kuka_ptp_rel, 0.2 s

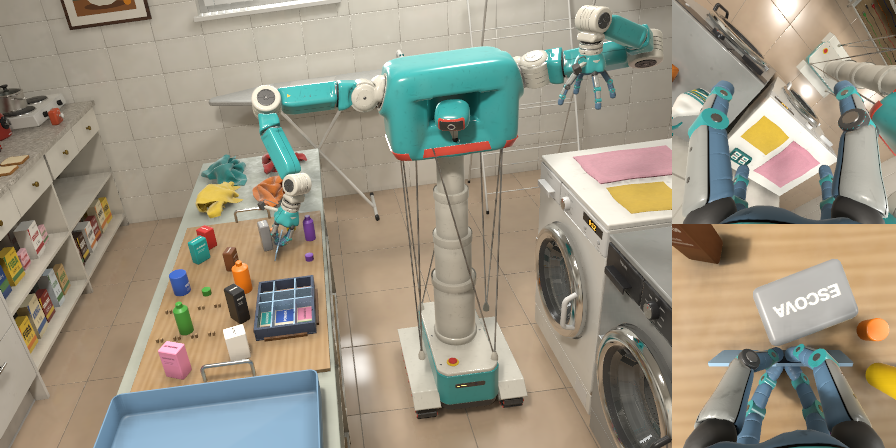R joints 7 98 -53 114 -127 60 93, 230 -614 41, -4 -41 -91, -63 72 -30, 8, tips 0 -10 124, 11 0 123, 0 11 124, -11 0 124. L joints 75 80 -33 120 -63 115 -25, 328 323 422, 0 0 -100, 0 -100 0, 126, tips 0 73 123, 73 0 123, 0 -73 123, -73 0 123. Torso joints 566. Base. Camera 1938 -405 996, -88 -1 -47, 5 99 -12

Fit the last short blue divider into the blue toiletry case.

R: PTP_REL {A1 0.01, A2 0.03, A3 0.02, A4 0.13, A5 -0.04, A6 0.09, A7 0.10}
R: GRIP(0.0)
R: SET_thumb({thumb_x 0.0, thumb_y 17.8, thumb_z -14.1})
R: SET_index({index_x -23.4, index_y 0.0, index_z -20.5})
R: SET_middle({middle_x 0.0, middle_y -23.4, middle_z -21.5})
R: SET_ring({ring_x 23.0, ring_y 0.0, ring_z -21.3})
L: PTP_REL {A1 -0.13, A2 0.14, A3 0.07, A4 0.00, A5 -0.01, A6 -0.05, A7 -0.15}
